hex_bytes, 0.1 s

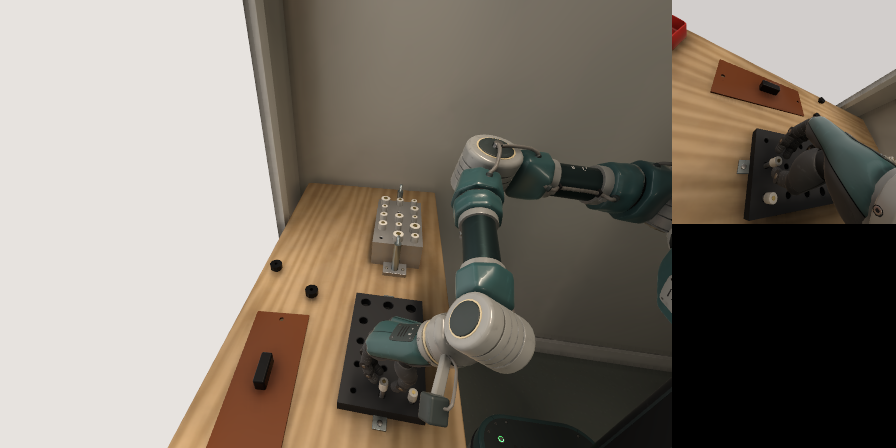R 74 505 268, 0 100 1, -81 0 58, 19, tips 15 29 124, 24 63 125, 7 63 126, -10 40 66, -21 39 59. Base. Camera 1439, -1 59 81, 100 1 0

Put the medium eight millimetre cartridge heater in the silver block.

8057FF827800800800E1A80080F7FB8007F18008007ED800800800800800800800800800800
